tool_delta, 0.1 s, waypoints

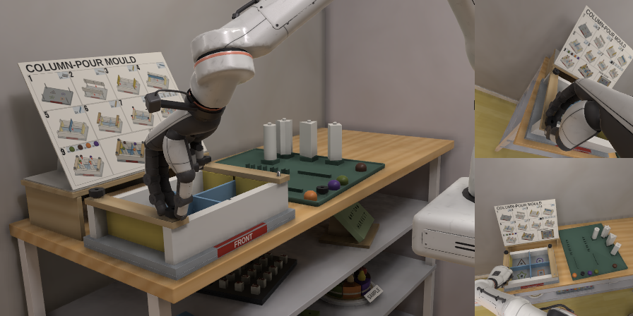R -124 298 899, -1 100 0, -60 -1 80, 19, tips 20 46 176, 35 85 178, 9 88 177, -14 61 79, -31 60 72. Base. Camera 426, -1 23 97, 100 4 0

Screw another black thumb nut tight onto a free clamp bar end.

R497500500501499524486t506532488i496483493m499487494r500500499l501499501 B500500500
